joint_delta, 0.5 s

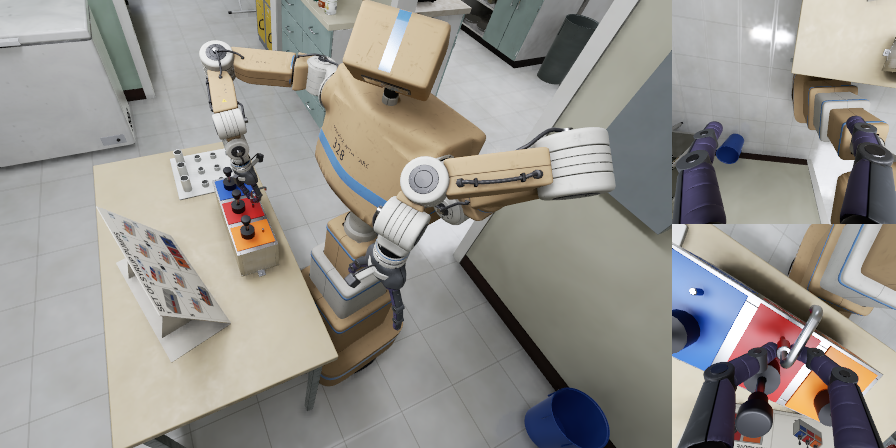R joints 96 39 -114 119 -70 1 59, 291 -257 182, -12 2 -99, -33 94 6, 9, tips 0 -13 145, 0 12 146. L joints -8 147 25 126 -54 46 -110, 287 333 443, 0 0 -100, 0 -100 0, 126, tips 0 74 146, 0 -74 147. Torso joints 591. Base. Camera 601 535 1093, -42 -47 -78, -82 57 10

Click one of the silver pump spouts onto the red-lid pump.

R480484495488501477541491t500516492i500476488 Lt500500500 B500500500
